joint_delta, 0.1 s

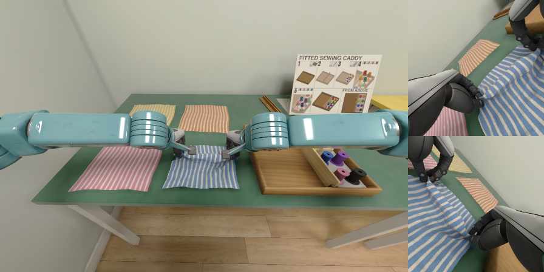R joints 111 38 -98 122 -127 76 -98, 539 -99 825, 0 0 -100, 99 15 0, 0, tips 15 44 122, 22 55 125, 4 53 123. L joints 108 34 -94 119 51 -81 85, 547 87 828, 1 0 -100, -100 8 -1, 0, tips 17 -42 124, 22 -55 124, 5 -51 120. Torso joints 142. Base. Head 0 42. Camera 230 0 1198, 74 0 -67, 0 -100 0

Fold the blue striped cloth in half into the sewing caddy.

R521504515504530511489500t502514494i498488495m501498499 L518507518506529493480500t501487495i499510496m500507495 B500500500
